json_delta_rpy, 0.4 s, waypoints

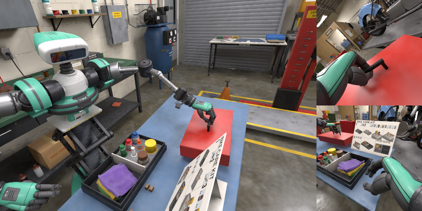R 450 -369 140, -3 63 -78, 95 26 18, 20, tips 15 29 124, 23 65 125, 7 64 125, -10 40 66, -21 39 60. L 779 297 131, 43 4 -90, -90 -11 -43, 0, tips 15 -46 121, 17 -55 125, 5 -46 121, -11 -43 56, -22 -42 51. Base. Camera 983 -445 663, -51 70 -49, 82 56 -5

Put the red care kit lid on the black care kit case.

{"right": {"position": {"x": -0.6, "y": 0.1, "z": 0.4}, "thumb": {"thumb_x": -0.2, "thumb_y": -0.7, "thumb_z": 0.1}, "index": {"index_x": -0.2, "index_y": 0.3, "index_z": 0.0}, "middle": {"middle_x": -0.1, "middle_y": 0.5, "middle_z": 0.1}, "ring": {"ring_x": 0.0, "ring_y": 0.0, "ring_z": 0.2}, "little": {"little_x": 0.2, "little_y": 0.0, "little_z": 0.0}}, "left": {"position": {"x": -30.1, "y": 4.1, "z": 19.8}, "rotation": {"roll": 0.1, "pitch": 0.0, "yaw": -1.2}, "thumb": {"thumb_x": 4.3, "thumb_y": -25.6, "thumb_z": -14.0}, "index": {"index_x": 2.6, "index_y": 18.6, "index_z": -8.2}, "middle": {"middle_x": -0.7, "middle_y": 7.7, "middle_z": -5.2}, "ring": {"ring_x": -0.2, "ring_y": -0.3, "ring_z": -0.2}, "little": {"little_x": 0.5, "little_y": 0.0, "little_z": 0.0}}}
